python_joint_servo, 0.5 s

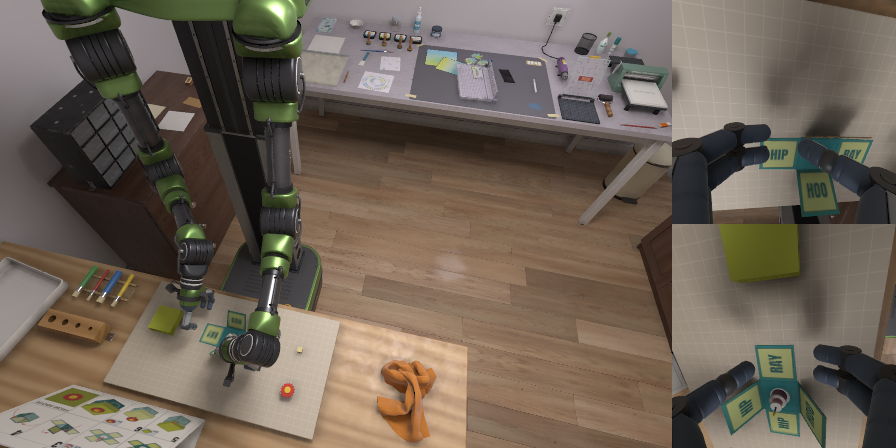R joints -42 -1 93 -39 -56 -126, 473 26 877, 19 0 -98, -98 1 -19, 56, tips 0 -37 135, 12 36 136, -12 36 136. L joints 8 20 68 46 -96 83, 569 198 876, -4 -12 -99, 0 -99 12, 25, tips 0 21 129, 12 -21 131, -12 -20 131. Torso joints 742. Base. Camera 794 527 1940, -58 -13 -81, -22 98 0
right.servo_j([-0.726, -0.024, 1.631, -0.679, -0.982, -2.205])
right.gripper.move(0.056)
right.move_thumb(0.000, -0.037, 0.135)
right.move_index(0.012, 0.036, 0.136)
right.move_middle(-0.012, 0.036, 0.136)
left.servo_j([0.148, 0.344, 1.181, 0.807, -1.681, 1.457])
left.gripper.move(0.025)
left.move_thumb(0.000, 0.021, 0.129)
left.move_index(0.012, -0.021, 0.131)
left.move_middle(-0.012, -0.020, 0.131)
torso.move(0.742)
base.move(0.000, 0.000, 0.000)

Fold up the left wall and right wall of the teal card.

right.servo_j([-0.551, 0.123, 1.388, -0.534, -0.856, -2.362])
right.move_thumb(0.000, -0.037, 0.134)
left.servo_j([0.217, 0.157, 1.322, 0.797, -1.669, 1.345])
left.gripper.move(0.021)
left.move_thumb(0.000, 0.019, 0.129)
left.move_index(0.012, -0.018, 0.130)
left.move_middle(-0.012, -0.018, 0.131)
